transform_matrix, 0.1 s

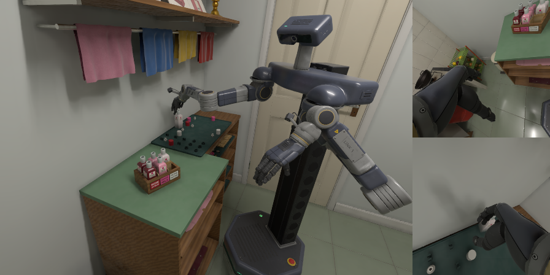R 494 -615 183, 28 -10 -96, -1 -99 10, 38, tips 15 20 124, 24 73 126, 7 73 126, -10 40 66, -22 39 59. L 293 294 264, 0 0 -100, -100 0 0, 96, tips 15 12 123, 21 -106 124, 4 -106 125, -13 -107 122, -28 -104 102. Base. Camera 677 765 678, -26 -85 -45, -96 28 4
right matrix: 0.961 -0.006 0.276 0.494 0.022 -0.995 -0.100 -0.615 0.276 0.102 -0.956 0.183; gripper: 0.038; thumb: 0.015 0.020 0.124; index: 0.024 0.073 0.126; middle: 0.007 0.073 0.126; ring: -0.010 0.040 0.066; little: -0.022 0.039 0.059
left matrix: 0.000 -1.000 -0.001 0.293 -1.000 0.000 0.000 0.294 0.000 0.001 -1.000 0.264; gripper: 0.096; thumb: 0.015 0.012 0.123; index: 0.021 -0.106 0.124; middle: 0.004 -0.106 0.125; ring: -0.013 -0.107 0.122; little: -0.028 -0.104 0.102
base: 0.000 0.000 0.000

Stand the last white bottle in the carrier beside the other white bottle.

right matrix: 0.950 -0.163 0.267 0.472 -0.126 -0.980 -0.151 -0.664 0.287 0.110 -0.952 0.181; thumb: 0.015 0.021 0.125; middle: 0.007 0.074 0.126; little: -0.021 0.039 0.059
